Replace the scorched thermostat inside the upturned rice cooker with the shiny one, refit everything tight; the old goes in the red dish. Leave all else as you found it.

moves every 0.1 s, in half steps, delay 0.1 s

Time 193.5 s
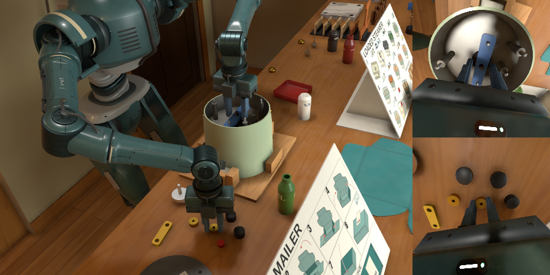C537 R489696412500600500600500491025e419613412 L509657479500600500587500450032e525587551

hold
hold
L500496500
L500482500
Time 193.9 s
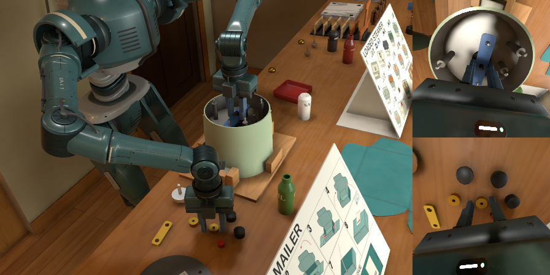C537 R489696412500600500600500491036e419613412 L509657479500600500587500450025e525587551

R502494501 L500464500
R501466503500494500500 L500448500
R502430507500488500500 L501440504
R505396516500482500500 L505446529
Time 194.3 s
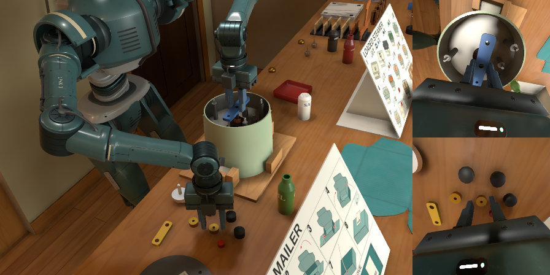C537 R489689412500600500600500495036e418610411 L509647479500600500587500450025e525582552

R509378530502476501500 L513458563
R515378551502472501500 L522472600502500501500e525474595
R520386568500472500500 L525480626e527480623
R523398583500472500500 L526494637e521494633
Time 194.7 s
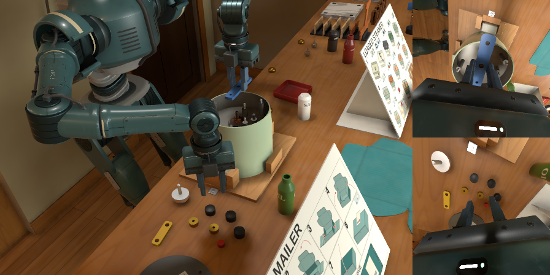C537 R492664422500600500599500514036e418601410 L513640498500600500586500450025e530577571

R527406595500472500500 L527510642e512506641
R530422605499472502500 L526532637
R534434613499472502500e565464526 L526548631
R537448618502472501500e575466535 L522572617
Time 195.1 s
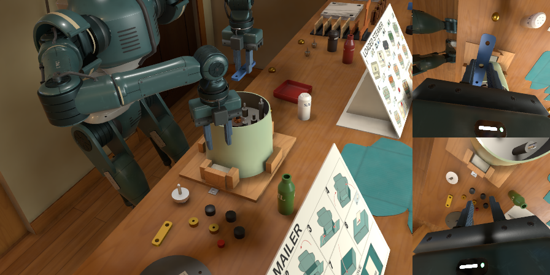C537 R499646443500600499594500534036e429593414 L519645527500600500586500450025e531581600

R537460622502472501500 L520592606
R538476626500472500500 L515612587
R535490621500474500500 L512622565e487552552
R528508598500480500500 L507630542e496550518
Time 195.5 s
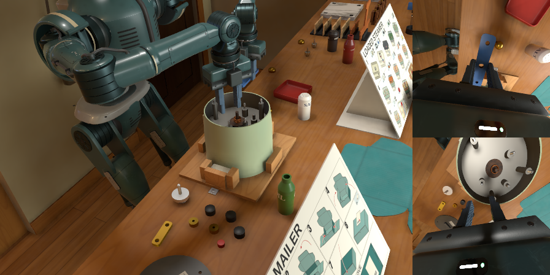C537 R507640470500600499585501552036e446589425 L523668545500600500586500450025e527593617

R522522568503484499500 L505630529e503548499
R511528537502490501500e518516515 L501608515e506544489
R506520515500494500500 L501578504e507530485
R501512504 L500548500
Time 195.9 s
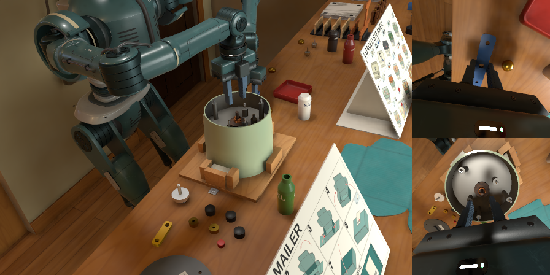C537 R510645480500600500581500559036e453591430 L523691549500600500587500450025e528602615

R500506500 L500528500
L500510500
hold
hold
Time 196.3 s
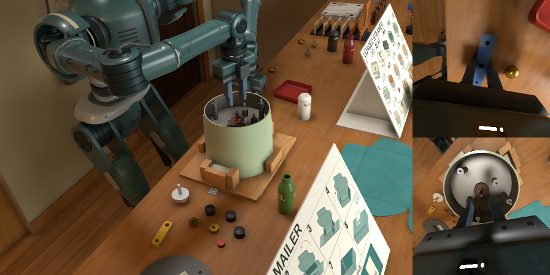C537 R509645480500600500580500559036e453591430 L523695549500600500587500450025e529603614

hold
R500526500
R501552498
R501566498
R501562498
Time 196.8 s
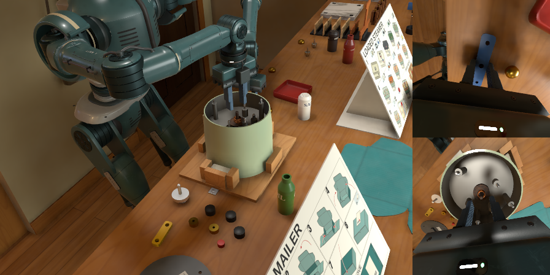C537 R510651480500600500580500559036e453594430 L523695549500600500587500450025e529603614

R500548500
R499532502
R500514500
hold
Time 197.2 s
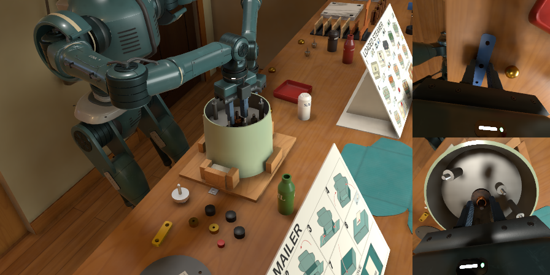C537 R510661479500600500580500559036e453600430 L523695549500600500587500450025e529603614

hold
R500500500502500501480 L500500500500500500513
hold
hold
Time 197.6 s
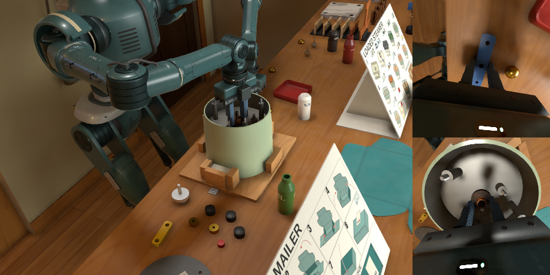C537 R510661479500600500580500560025e453600430 L523695549500600500587500450037e529603614

hold
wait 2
R500494500500500500495 L500494500
R500466500 L501464498
R500434500 L500428494
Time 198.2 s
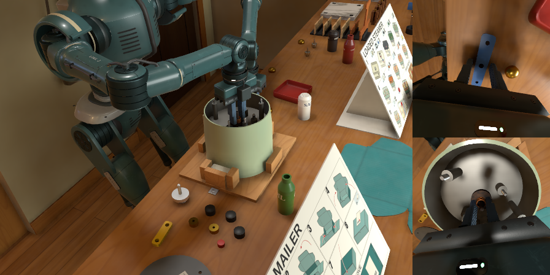C537 R510660479499600500580500559020e453598429 L523694549500600500587500450038e528602615

R498424499 L497398482
R491434495 L494382468
R471450473500504500500 L492378447e510446470
R446462448500508500500 L487384430e516442444
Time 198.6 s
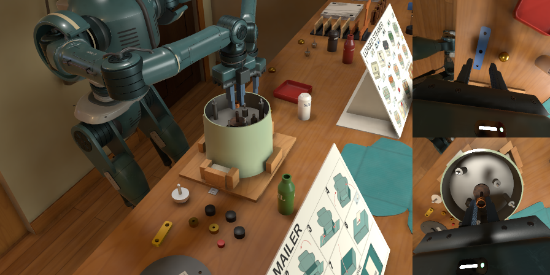C537 R508646479500600500581500559020e450592427 L523672544500600500587500450038e528593614

R421478427500510500500 L482398414e520446422
R410488415500512500500 L480410403e518450409
R403504411500514500500 L480420390
R403522411499514502500 L478432383
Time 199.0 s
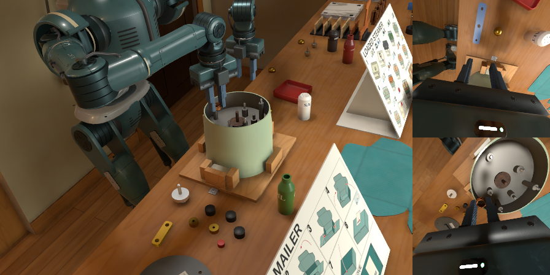C537 R492641463501600500585499552020e429591414 L519650526500600500586500450038e532582595

R410546417499514502500 L477446379
R418568422499514502500 L475458372
R434590438500512500500 L475476372
R448608453500512500500e429532493 L475490374e469494378
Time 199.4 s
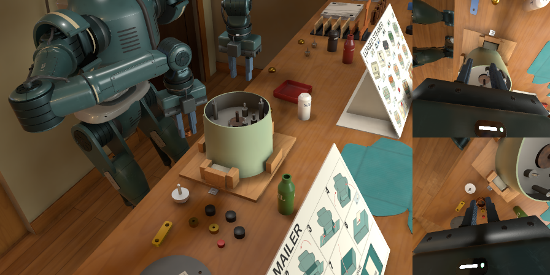C537 R475650448500600500589500545020e410596409 L514640503500600501586500450038e531578576

R466610470500512500500 L481508399
R480602483500512500500 L487522426
R494574494500508500500 L494528460
R499544497500504500500 L499524483
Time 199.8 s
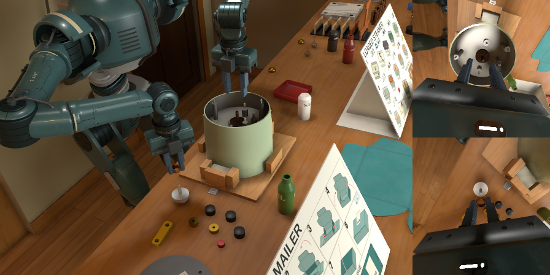C537 R467675440500600501593500536020e400604408 L509642480500600501586501450038e524580552

R500520500 L501514496
hold
hold
hold
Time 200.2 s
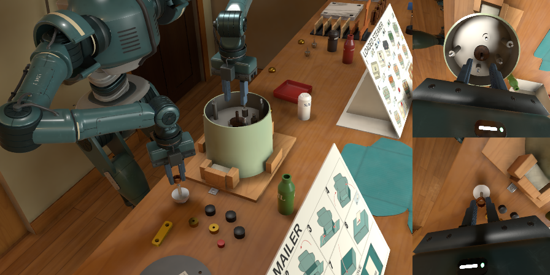C537 R467679440500600501594500535020e400605408 L509644479500600500586500450038e524581552

hold
R502532501 L500532500498500499488
R503562499498500499500 L502562501
R502562501 L502566501
R502538501 L501546498
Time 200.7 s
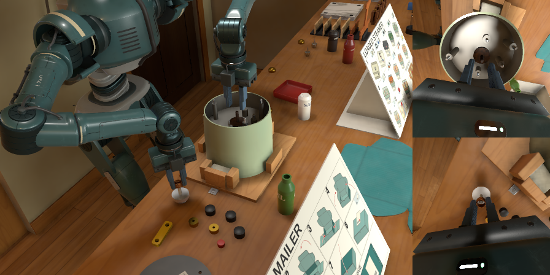C537 R467687440500600500594500535020e402609409 L510652479500600500587500450026e525586551

R499518502500500500500 L498524499
hold
R501500498
hold
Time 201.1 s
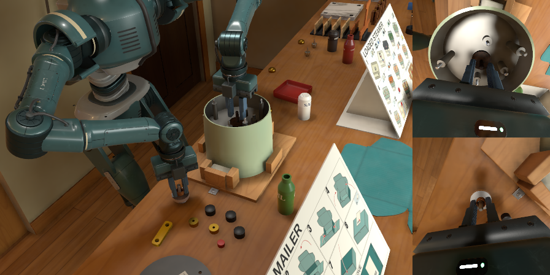C537 R467690440500600500594500535020e403610409 L509657479500600500586500450026e525587551

R500500500500500500510 L500500500500500500474
hold
R500500500
hold
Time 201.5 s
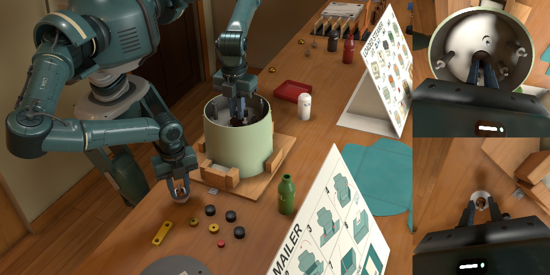C537 R467690440500600500594500535030e403610409 L509657479500600500586500450009e525587551

hold
hold
R500498500 L500496500
R499486502 L500482500
R497476501 L500464500
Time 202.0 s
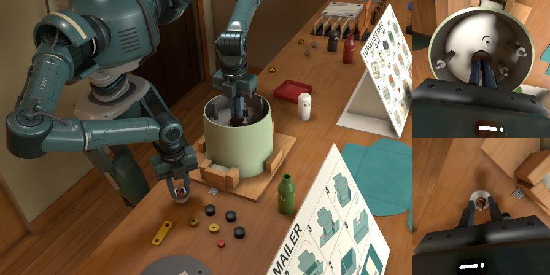C537 R467689440500600500594500535030e403610409 L509655479500600500586500450007e525587551

R497480501 L500434500
L502410501
L506400508500496500500
L514412522502492501500
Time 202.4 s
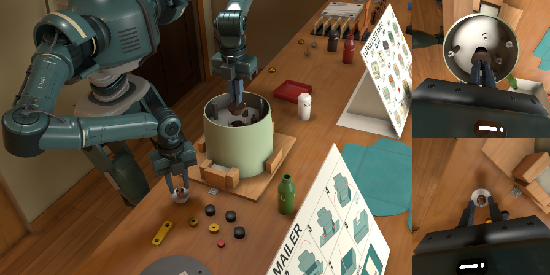C537 R467687440500600500594500535030e402609409 L510638480500600499587500451007e525579553

L536442556502484501500
L558472591500476500500e526478593
L572502613500474500500
L573520617500474500500
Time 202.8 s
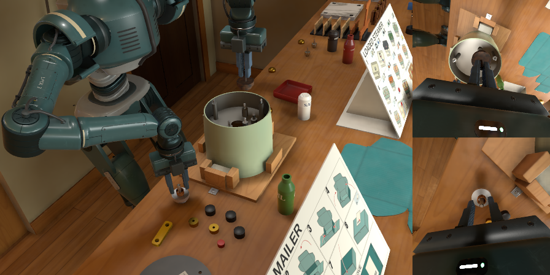C537 R467687441500600500594500535030e402609409 L519631493500600499592500462007e527574565

L571534614502472501500
L571538614502472501500
L570544614502472501500
L570548612500472500500e491526602
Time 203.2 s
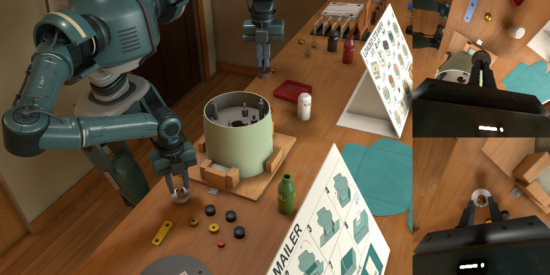C537 R467687441500600500594500535030e402608409 L534637517500600499598500481007e531578589

L568554611503472499500
L568556607503474499500
L566564604500474500500
L565568604500472500500
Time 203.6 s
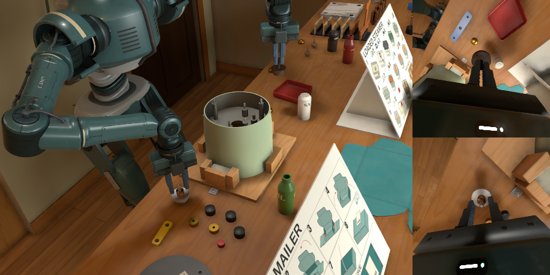C537 R467687441500600500594500535030e402609409 L549649540500600500600500501007e529585610

L561576601500472500500
L556582590501474498500e482528540
L544578570501478498500
L528564543501482498500
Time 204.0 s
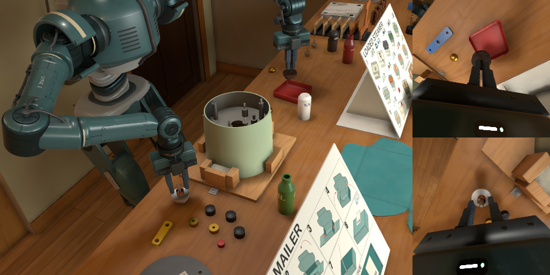C537 R467687441500600500594500535030e402608409 L562668562500600500597500522007e524594624

L515548524500488500500
L506530508500494500500
L501514503
hold
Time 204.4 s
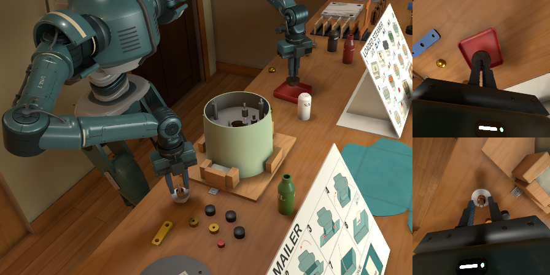C537 R467687441500600500594500535030e402608409 L564675565500600500596500528007e524596624

hold
hold
hold
R500500500500500500470
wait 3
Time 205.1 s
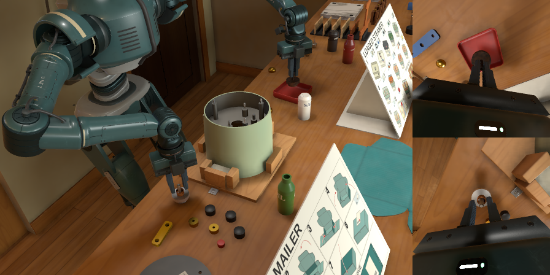C537 R467687441500600500594500535016e402608409 L564675565500600500596500528007e524596624

hold
hold
R502482501 L502512501
R502448501500498500500 L506534502
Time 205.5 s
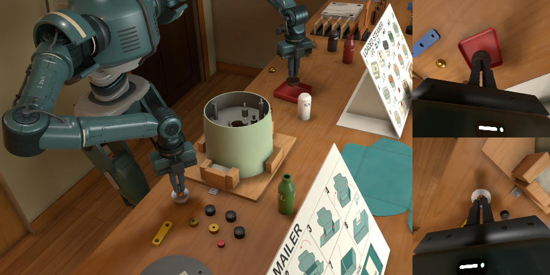C537 R467687441500600500594500535007e402608409 L564675565500600500596500528007e524597624

R505408504500494500500 L506544502
R509380509500490500500 L503538503
R519370519500490500500e518452497 L501528503
R528372528500488500500e535450501 L500520500
